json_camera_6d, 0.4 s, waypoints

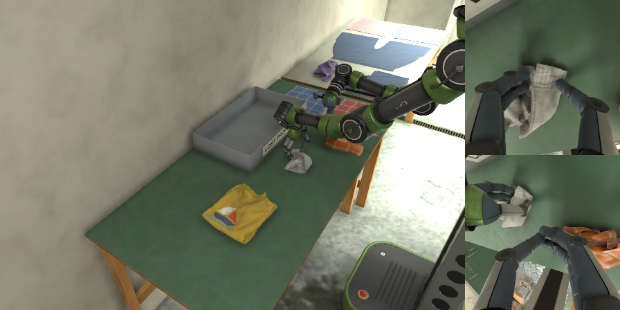R 392 -130 1569, -22 93 29, 55 -13 82, 0, tips 0 -5 145, 12 4 146, -12 5 146. L 281 -14 1582, 4 78 62, 89 -32 34, 41, tips 0 30 145, 12 -28 146, -12 -28 146. Base. Camera 1004, -4 -78 -62
{"right": {"position": [0.392, -0.130, 1.569], "rotation": [-0.803, -0.346, 0.484, 0.552, -0.128, 0.824], "gripper": 0.000, "thumb": [0.000, -0.005, 0.145], "index": [0.012, 0.004, 0.146], "middle": [-0.012, 0.005, 0.146]}, "left": {"position": [0.281, -0.014, 1.582], "rotation": [-0.459, -0.538, 0.707, 0.887, -0.316, 0.335], "gripper": 0.041, "thumb": [0.000, 0.030, 0.145], "index": [0.012, -0.028, 0.146], "middle": [-0.012, -0.028, 0.146]}, "base": [0.000, 0.000, 0.000]}

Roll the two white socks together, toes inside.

{"right": {"position": [0.393, -0.130, 1.569], "rotation": [-0.804, -0.345, 0.484, 0.551, -0.129, 0.824], "gripper": 0.000, "thumb": [0.000, -0.003, 0.144], "index": [0.012, 0.001, 0.145], "middle": [-0.012, 0.003, 0.146]}, "left": {"position": [0.281, -0.011, 1.584], "rotation": [-0.461, -0.537, 0.706, 0.886, -0.317, 0.337], "gripper": 0.038, "thumb": [0.000, 0.026, 0.146], "index": [0.012, -0.025, 0.147], "middle": [-0.012, -0.025, 0.147]}, "base": [0.000, 0.000, 0.000]}
